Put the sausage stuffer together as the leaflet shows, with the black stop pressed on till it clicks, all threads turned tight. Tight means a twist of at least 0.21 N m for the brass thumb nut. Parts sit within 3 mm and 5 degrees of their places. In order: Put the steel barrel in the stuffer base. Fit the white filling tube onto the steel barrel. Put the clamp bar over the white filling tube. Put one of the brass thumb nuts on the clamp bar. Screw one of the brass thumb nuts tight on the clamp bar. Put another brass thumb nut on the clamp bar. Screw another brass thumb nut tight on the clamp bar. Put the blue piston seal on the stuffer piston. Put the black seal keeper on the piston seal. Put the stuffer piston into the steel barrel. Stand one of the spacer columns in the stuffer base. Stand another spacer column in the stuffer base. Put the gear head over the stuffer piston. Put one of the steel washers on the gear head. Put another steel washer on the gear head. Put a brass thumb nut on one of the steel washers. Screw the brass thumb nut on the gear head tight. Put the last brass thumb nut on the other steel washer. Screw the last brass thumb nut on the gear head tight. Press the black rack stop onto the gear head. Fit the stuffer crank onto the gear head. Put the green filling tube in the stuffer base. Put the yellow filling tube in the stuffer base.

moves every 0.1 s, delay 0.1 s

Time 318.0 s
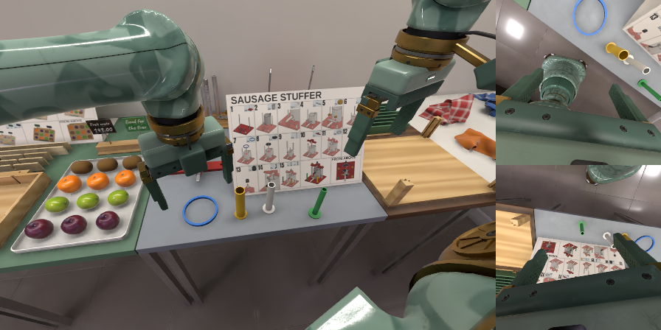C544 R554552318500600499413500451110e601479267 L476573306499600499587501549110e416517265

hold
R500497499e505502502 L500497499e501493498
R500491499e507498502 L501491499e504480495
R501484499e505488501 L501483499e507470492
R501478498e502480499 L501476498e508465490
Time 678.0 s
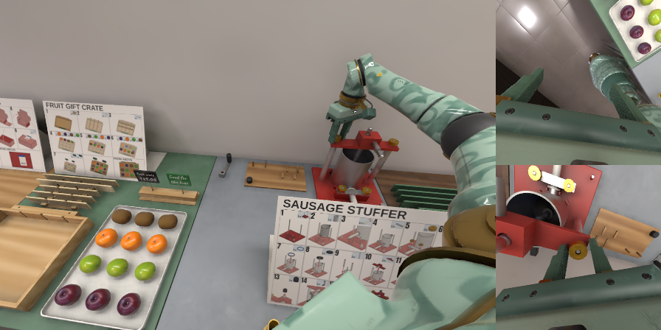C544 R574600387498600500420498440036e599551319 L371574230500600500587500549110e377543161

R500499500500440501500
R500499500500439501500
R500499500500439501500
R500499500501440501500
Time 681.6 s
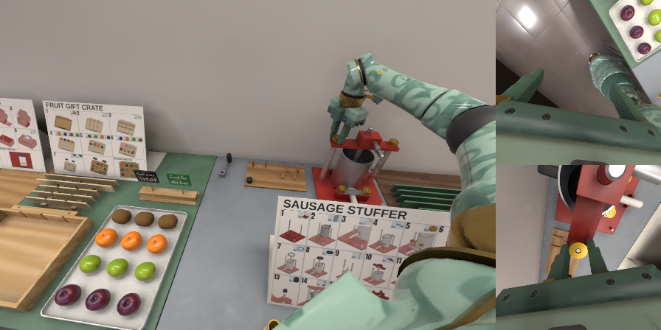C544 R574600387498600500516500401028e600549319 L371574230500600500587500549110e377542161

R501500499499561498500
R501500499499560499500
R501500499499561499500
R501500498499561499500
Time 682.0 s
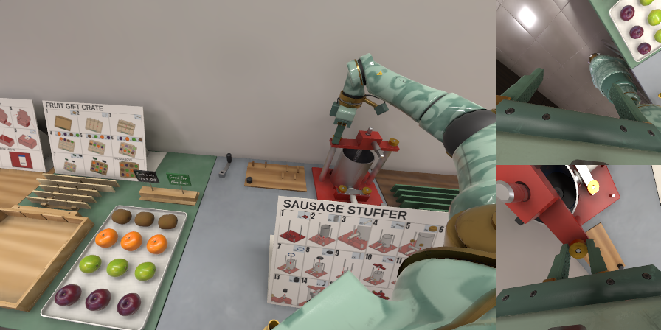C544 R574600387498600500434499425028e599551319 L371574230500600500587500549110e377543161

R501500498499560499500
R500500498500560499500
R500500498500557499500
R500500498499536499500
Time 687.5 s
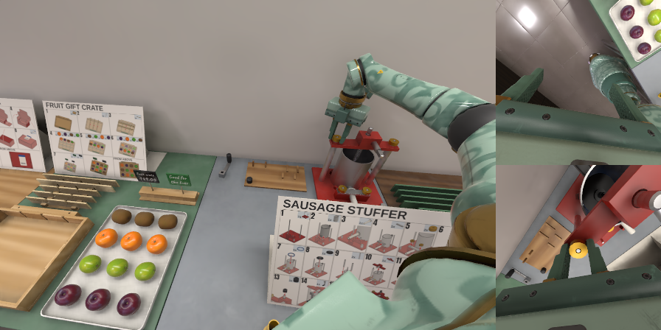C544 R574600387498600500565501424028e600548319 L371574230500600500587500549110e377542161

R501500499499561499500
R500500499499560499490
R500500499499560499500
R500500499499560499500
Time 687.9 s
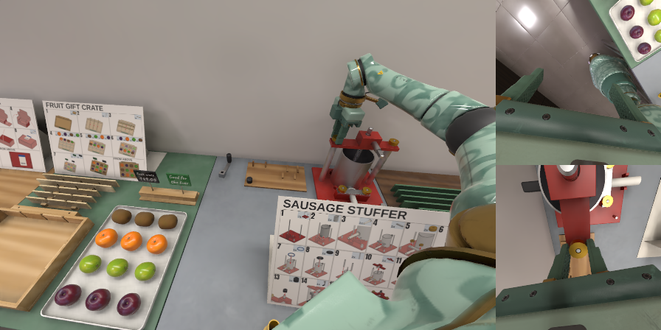C544 R574600387498600500483500401028e599550319 L371574230500600500587500549110e377543161

R501500499499560499500
R501500499499560499500
R500500498500561499500
R500500499500561499500
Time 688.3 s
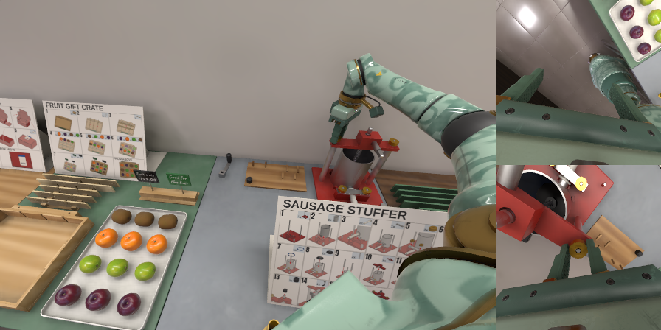C544 R574600387498600500413498450028e599552319 L371574230500600500587500549110e377542161

R500500498500556499500
R500500498499535499500
R500500498499514500500
hold
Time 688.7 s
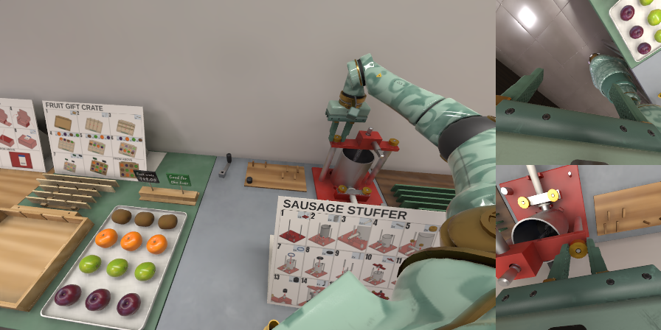C544 R574600387498600500401498513028e599553319 L371574230500600500587500549110e377542161

hold
R500499499500500500500
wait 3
R500499499500500500500
hold
hold
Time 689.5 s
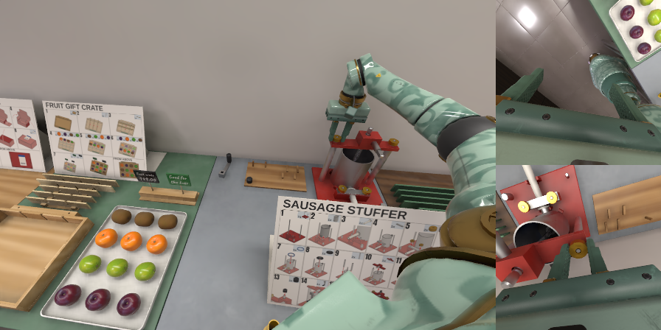C544 R574600387498600500401498515028e598553319 L371574230500600500587500549110e377542161

hold
R500499499500495500510
R500499499500474500508
R501499499500452501500
R501499499500441501500
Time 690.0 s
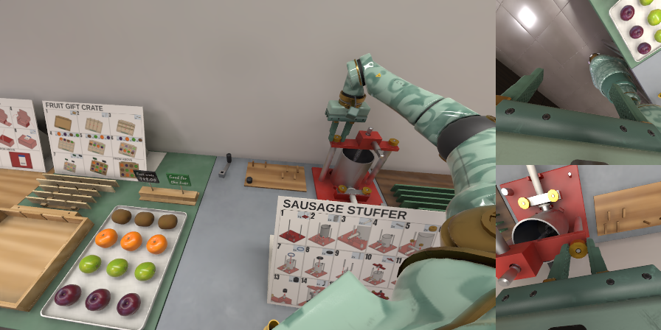C544 R574600387498600500400498490028e599552319 L371574230500600500587500549110e377542161

R500500499500439501500
R500499499500439501500
R501499500500440501500
R500499500500440501500
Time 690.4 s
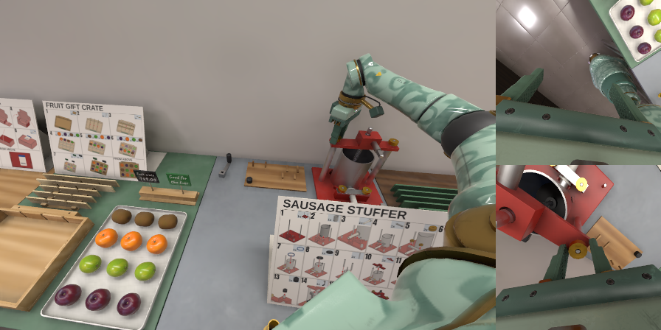C544 R574600387498600500454499411036e599550319 L371574230500600500587500549110e377543161

R500500499500440501500
R500500500500439501500
R500500500500439501500
R500499500500440501500
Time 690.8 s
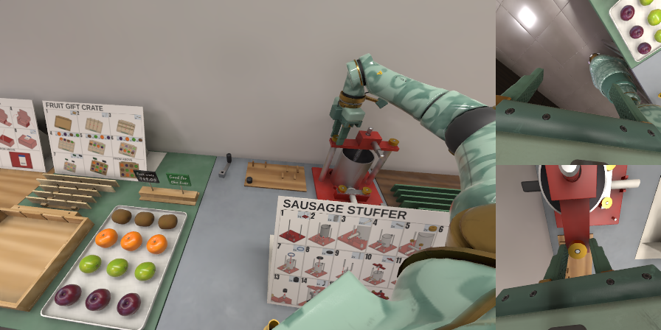C544 R574600387499600499529500404036e599548319 L371574230500600500587500549110e377543161

R500499500500448501485
R500499500500489501500
R500499500501533500500
R501499499500556499500
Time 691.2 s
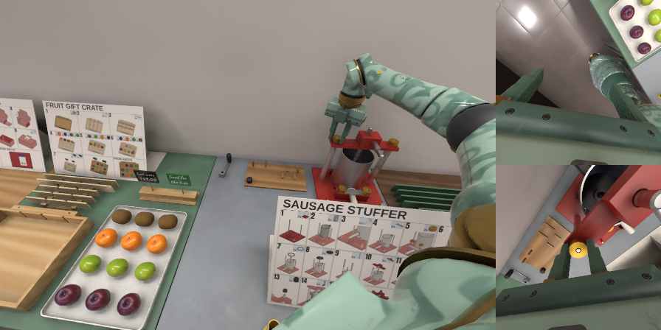C544 R574600387498600499564501424027e600548319 L371574230500600500587500549110e377543161

R501500499500560499500
R501500499500561499493
R501500499499561499504
R501500499499560499500
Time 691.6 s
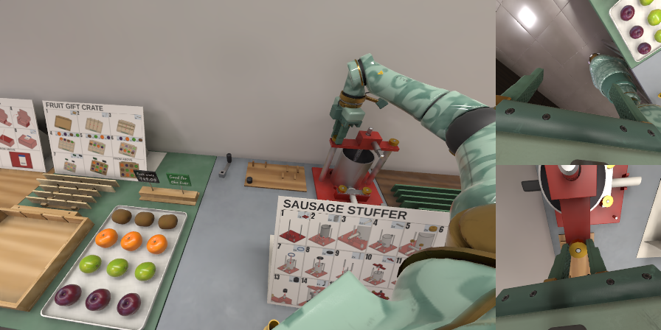C544 R574600387498600500483500402027e600550319 L371574230500600500587500549110e377543161

R501500499499560499500
R501500498499560499500
R501500498499561499500
R501500498499561499500
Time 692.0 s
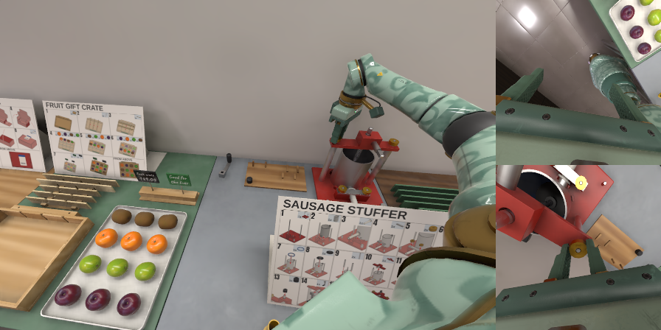C544 R574600387498600501414498450027e599552319 L371574230500600500587500549110e377542161

R500500498499553499510
R500500498499512499500
R500499499500467500500
R500499500500444501500
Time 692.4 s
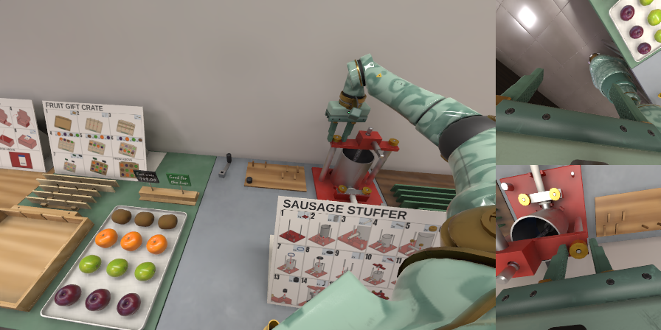C544 R574600387498600500401498490037e599552319 L371574230500600500587500549110e377543161

R500500500500439501500
R501500500500440501500
R501499500500440501500
R500499499500440501500
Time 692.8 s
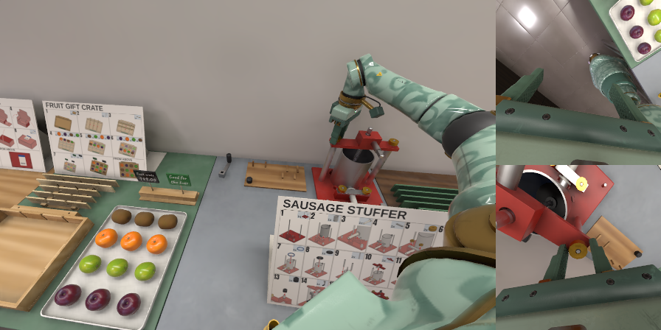C544 R574600387498600500444499417037e599550319 L371574230500600500587500549110e377543161

R500499499500439501500
R500499500500439501500
R500500500500440501500
R500500500501440501500
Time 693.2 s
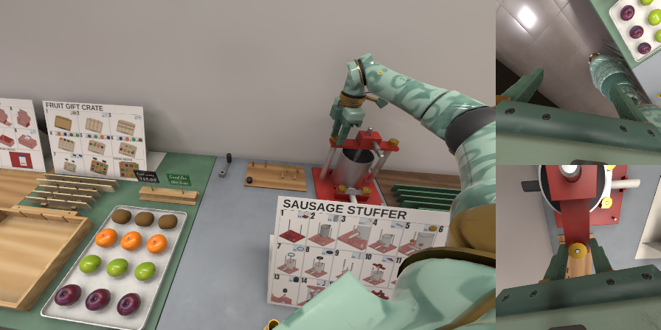C544 R574600387498600499528500404037e599548319 L371574230500600500587500549110e377543161

R500499500501448501485
R500499500500488500500
R500500500500533499500
R501500499500556499500
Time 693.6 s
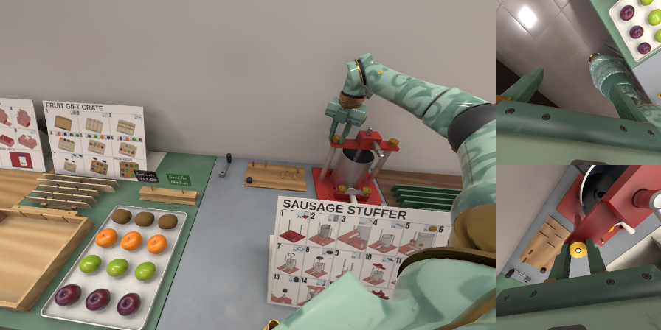C544 R574600387498600500565501424027e600548319 L371574230500600500587500549110e377543161

R501500499500561499500
R501500499499561499493
R501500499499561499504
R501500499499561499500
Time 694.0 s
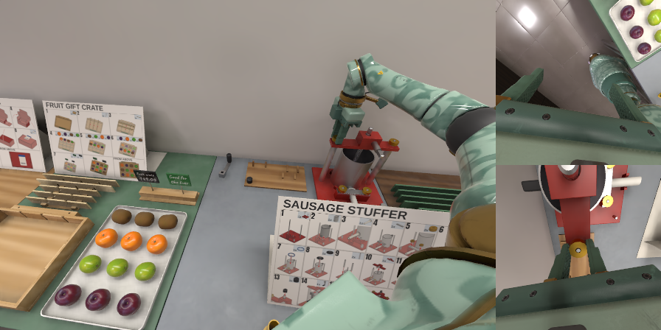C544 R574600387498600500483500401027e600550319 L371574230500600500587500549110e377542161

R501500498499560499500
R501500498499560499500
R501500498499560499500
R501500498499560499500
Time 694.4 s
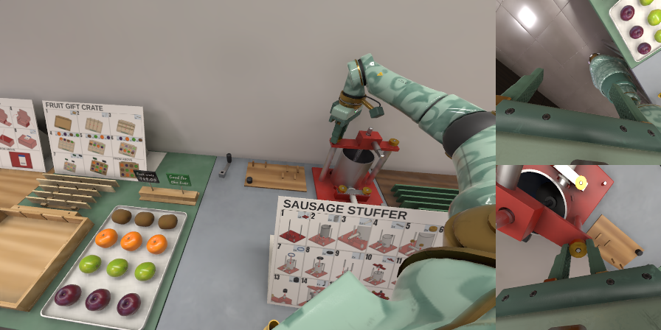C544 R574600387498600500413498450027e599552319 L371574230500600500587500549110e377542161

R501500498499557499500
R500500498499536499500
R500500498499514499500
hold
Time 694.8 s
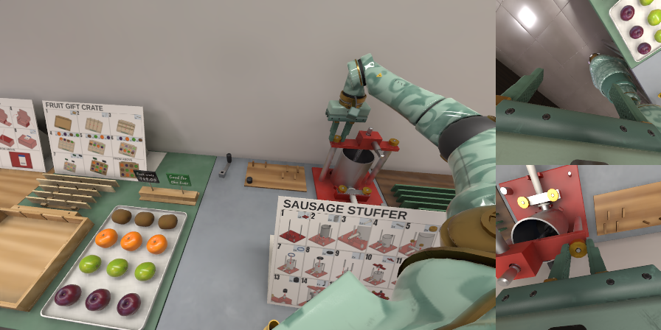C544 R574600387498600500401498512027e599553319 L371574230500600500587500549110e377542161

hold
R500499499500500500500
hold
hold
hold
R500499499500500500500
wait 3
R500499499500496500510
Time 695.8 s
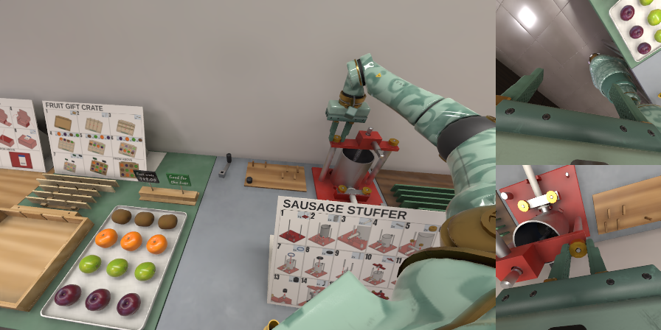C544 R574600387498600500401498514027e598553319 L371574230500600500587500549110e377542161

R500499499500475500500
R500499498500452501500
R501500499500442501500
R501500500500440501500
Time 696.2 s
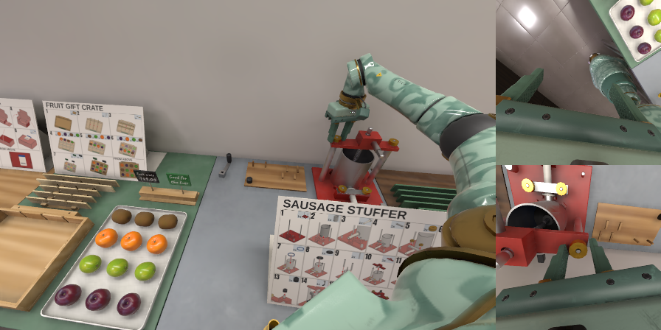C544 R574600387498600500409498458037e599552319 L371574230500600500587500549110e377543161

R500500500500440501500
R500499500500440501500
R500499499500440501500
R500499499500440501500
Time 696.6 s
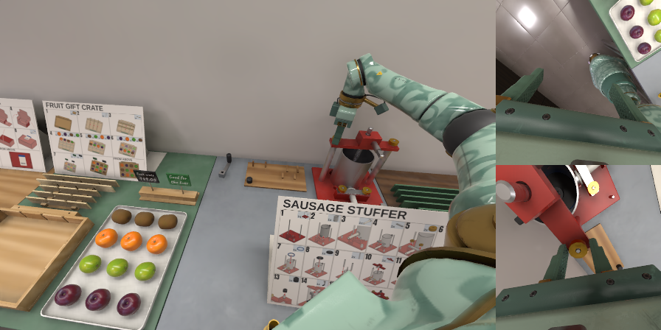C544 R574600387498600499474499403037e599550319 L371574230500600500587500549110e377543161

R501500500501440501500
R500500500501440501500
R500499500500440501500
R500499500500448501485
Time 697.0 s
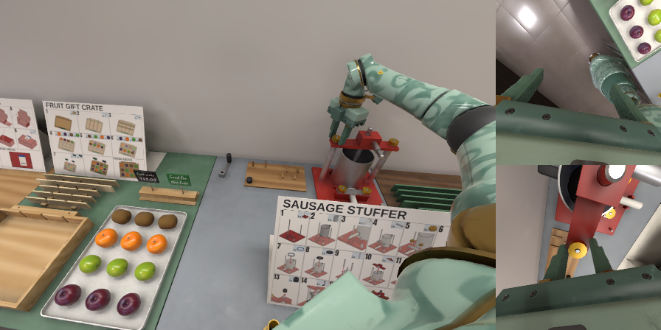C544 R574600387498600500558501418037e599548319 L371574230500600500587500549110e377543161

R500500500500488500500
R501500499500533499500
R501500499500556499500
R501500499500560499493
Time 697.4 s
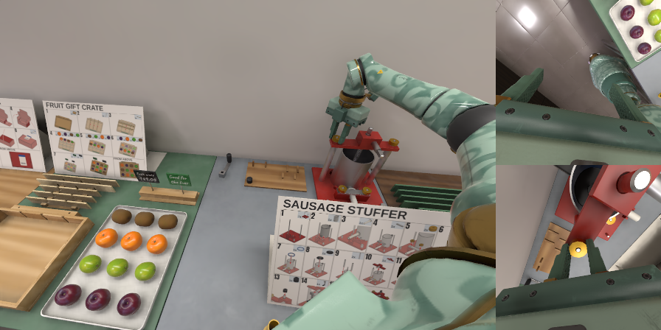C544 R574600387498600500538501407027e600548319 L371574230500600500587500549110e377542161

R501500499500561499504
R501500499499561499500
R501500499499561499500
R501500498499561499500
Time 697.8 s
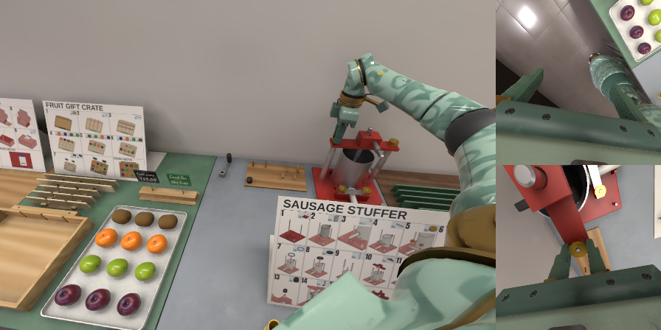C544 R574600387498600501452499412027e600550319 L371574230500600500587500549110e377542161

R501500498499561499500
R501500498499561499500
R501500498499560499500
R501500498499556499510
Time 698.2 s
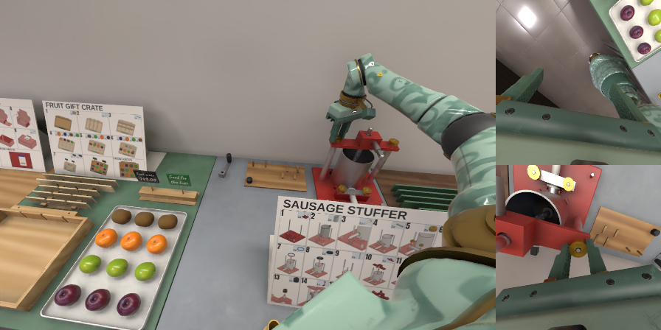C544 R574600387498600501402498481027e599552319 L371574230500600500587500549110e377542161

R500499499500498500500
hold
hold
R500500500
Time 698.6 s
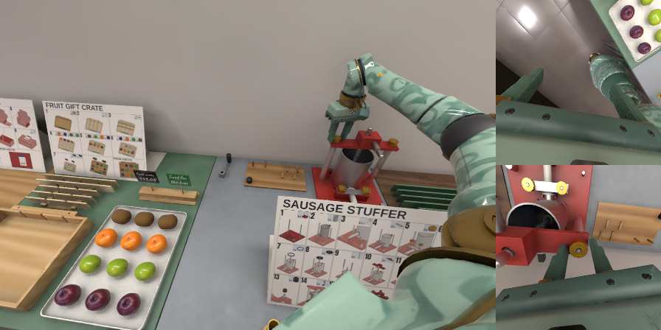C544 R574600387498600501402498479037e599552319 L371574230500600500587500549110e377543161

R500500500500500500500
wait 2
R500499500500499500500
R500499499500486500500
R499500499500467500500
R499500499500455501500
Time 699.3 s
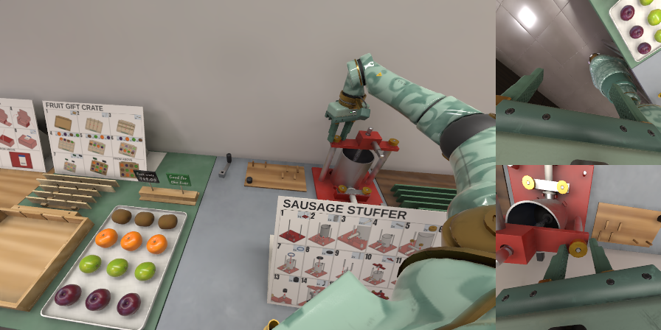C544 R574600387498600501406499465037e599552319 L371574230500600500587500549110e377543161

R500500499500452501500
R501499500500452500500
R500499500500453500500
R500500500500467501500
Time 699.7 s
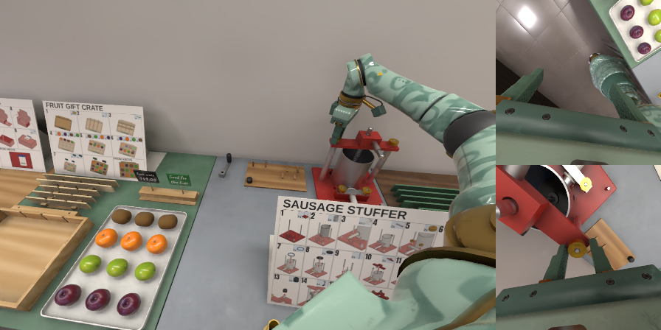C544 R573600387498600500451499413037e599550319 L371574230500600500587500549110e377543161

R500500500500485500500
hold
hold
R500500499500501500463
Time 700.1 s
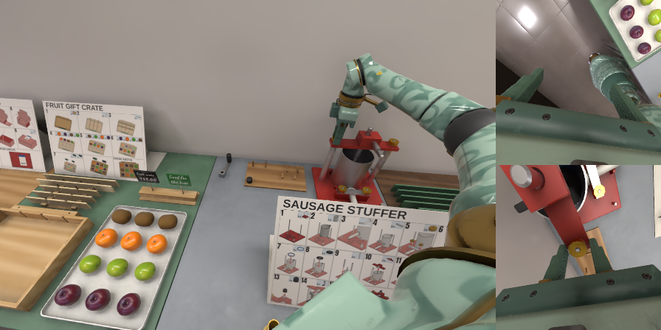C544 R573600387498600500471500404037e599550319 L371574230500600500587500549110e377543161

hold
hold
hold
hold
R500500498500506500500
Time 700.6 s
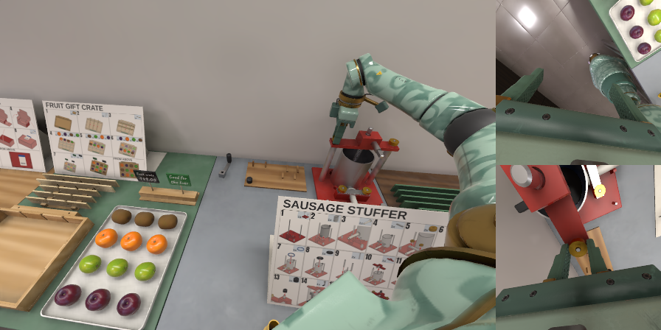C544 R573600387498600500471500404028e599550319 L371574230500600500587500549110e377542161

R500500498500513500500
R501500498499519500500
R500500498499520500500
R500500498499516500500
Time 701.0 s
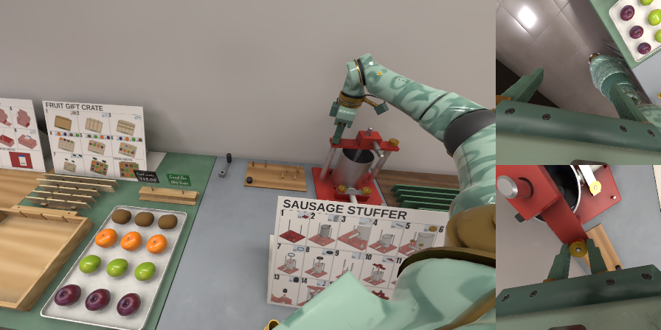C544 R573600387498600500450500413028e599550319 L371574230500600500587500549110e377542161

R500499498499511500500
R500499498500508500500
R499499498500507500500
R499499498499507500500
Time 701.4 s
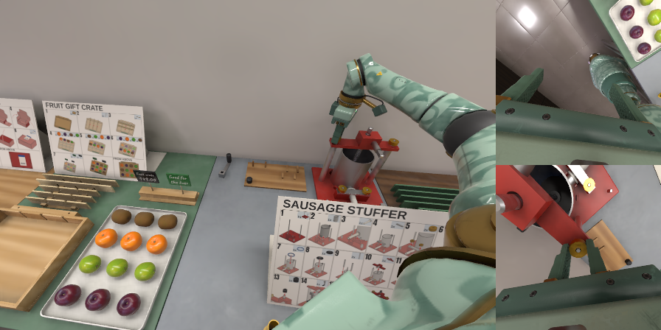C544 R573600387499600501440500420027e599551319 L371574230500600500587500549110e377542161

R499499498499508500500
R500499499500498500500
hold
hold
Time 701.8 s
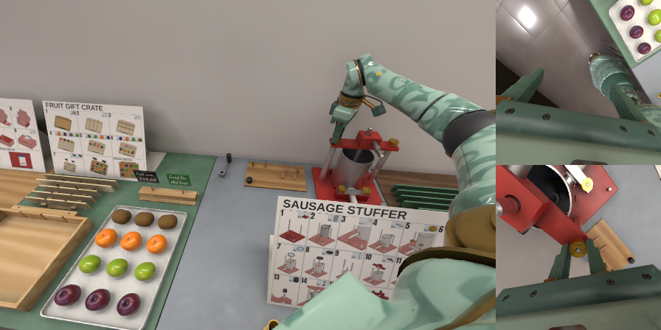C544 R574600387499600501439500421026e599551319 L371574230500600500587500549110e377542161

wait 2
R500499499500502500500
R500499499500505500500
R500499499500508500500
R500499499500508500500
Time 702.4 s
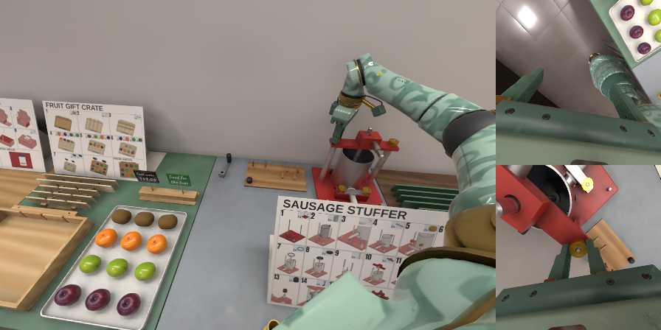C544 R574600387499600501435500424026e599551319 L371574230500600500587500549110e377542161

R500499499500506500500
R500499499500505500500
R500499499500504500500
R500499499500504500500
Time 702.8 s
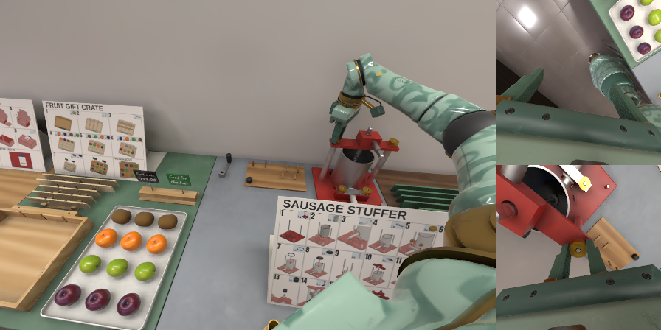C544 R574600387499600501431500427026e599551319 L371574230500600500587500549110e377542161

R500499499500504500500
R500499499500504500500
R500499499500504500500
R500499499500504500500
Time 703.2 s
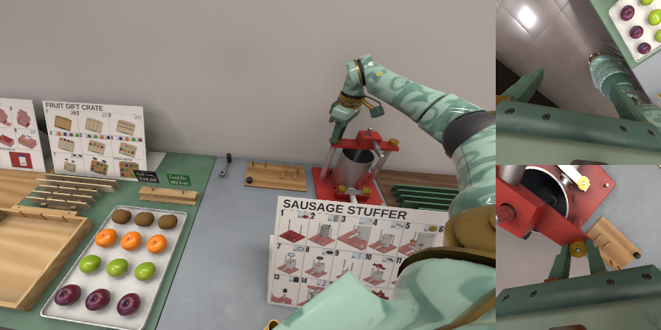C544 R573600387499600501429500430026e599551319 L371574230500600500587500549110e377542161

R500499499500500500500
hold
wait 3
R500499499500499500511
hold
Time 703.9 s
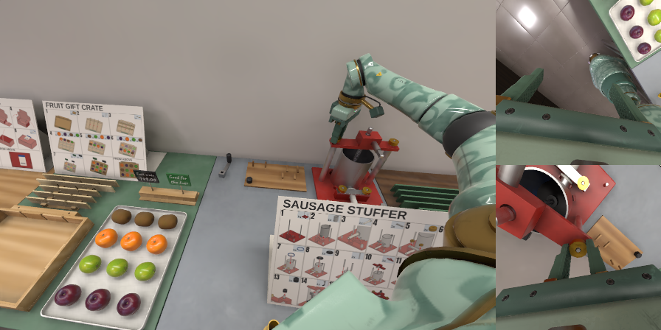C544 R574600387499600501429500430029e599551319 L371574230500600500587500549110e377542161

hold
R500495500
R499488500
R495480501500498500500
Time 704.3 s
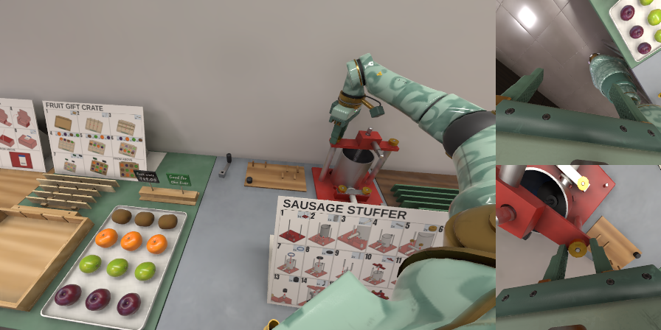C544 R573599387499600501429500429037e599550319 L371574230500600500587500549110e377542161

R488476502500494500503
R472489503500487500500
R456508503500481500500
R449522502500479500500
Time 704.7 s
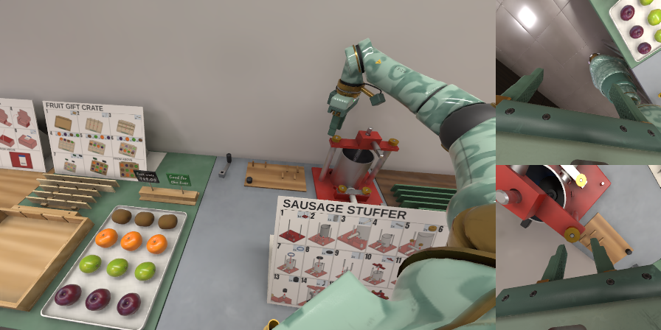C544 R565593388499600501439500420040e594550323 L371574230500600500587500549110e377543161

R450529501501480500500
R451533500501482500500
R452535499500483501500
R453536499500484501500
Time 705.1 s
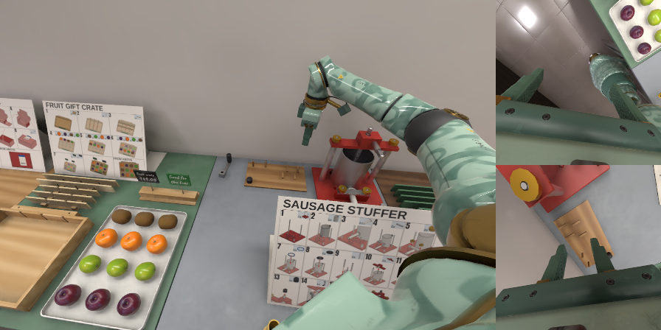C544 R544606388499600501464501407040e582557328 L371574230500600500587500549110e377543161

R453536499501484500500
R453536497501484500500
R453535497501485501500
R453535496500485501500
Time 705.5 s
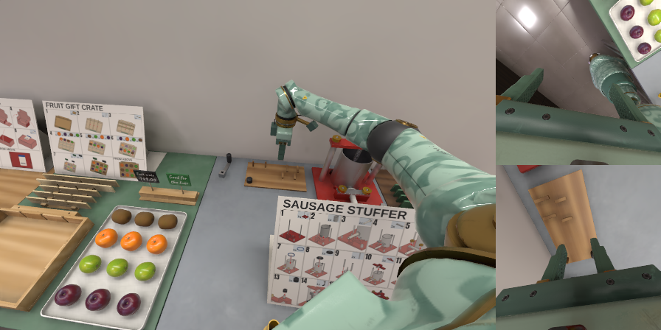C544 R524621388499600501487501401040e568565331 L371574230500600500587500549110e377542161

R453535495500485500500e458512502
R458531495501486500500e461509500
R465526496501488500500
R476518496501492500500
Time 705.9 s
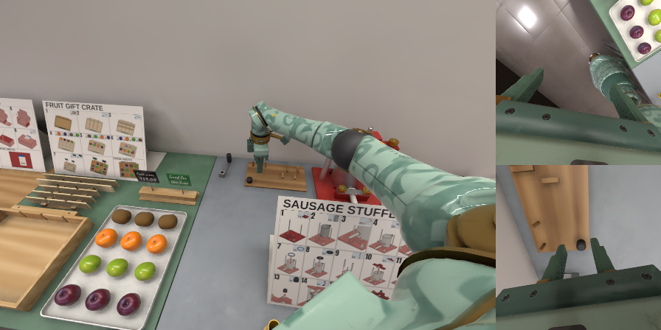C544 R505635386498600501508501400040e550569331 L371574230500600500587500549110e377542161

R486512497501495500500
R494506499
R498502500500499501500
R500499500
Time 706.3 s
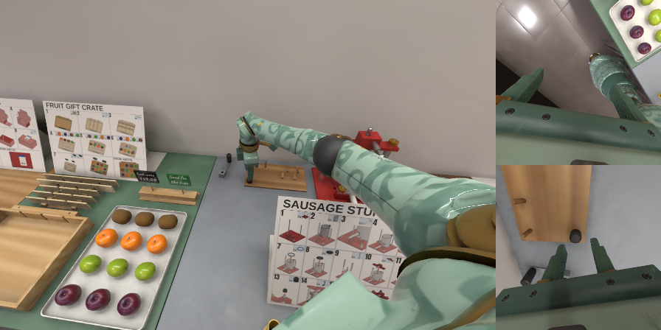C544 R499639385498600501514501401040e546571330 L371574230500600500587500549110e377543161

hold
R501500500
R500505501
R500511501
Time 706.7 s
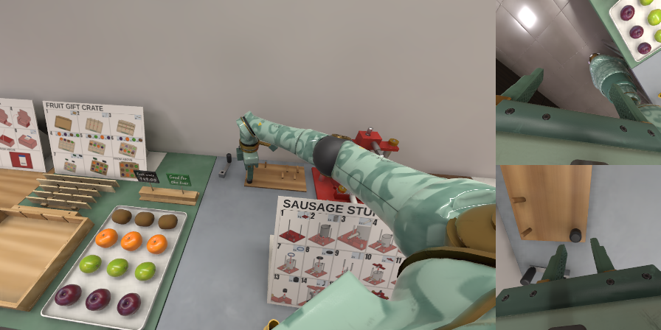C544 R500640386498600501515502401040e545571330 L371574230500600500587500549110e377543161

R501518501
R501523501
R500522501
R500517500500500500500
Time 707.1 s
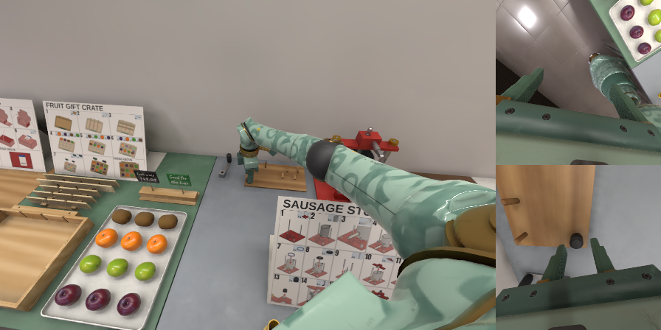C544 R500648386498600501514501401040e539574328 L371574230500600500587500549110e377543161

R500508499
hold
R501500500500500500500
R500500500500500500460
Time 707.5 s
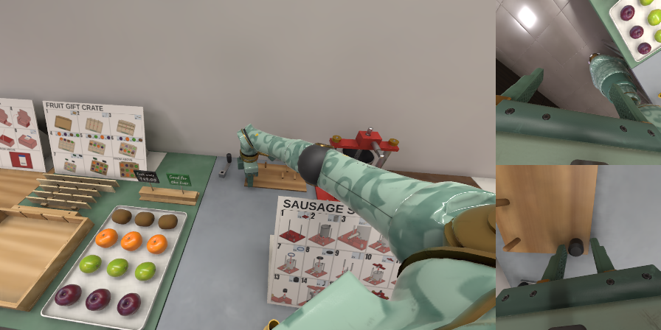C544 R500651386498600501514501401040e538574327 L371574230500600500587500549110e377543161

hold
R500499500
hold
hold
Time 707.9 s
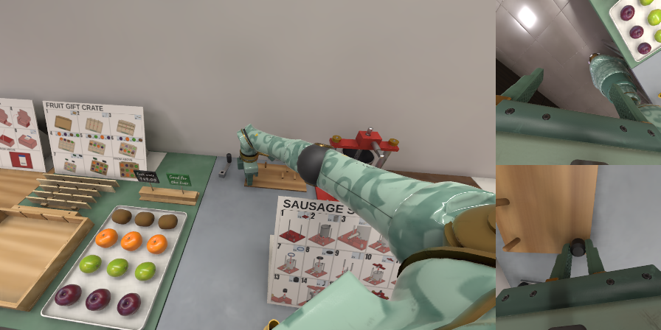C544 R500651386498600501514501401023e537574327 L371574230500600500587500549110e377543161

hold
R500494500
R501486500
R507475500
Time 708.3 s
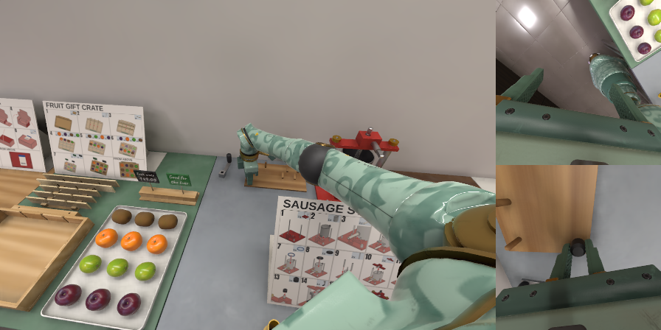C544 R500649386498600501514501401023e540574328 L371574230500600500587500549110e377543161

R516466500500501500500
R529461500
R539459499
R544459499
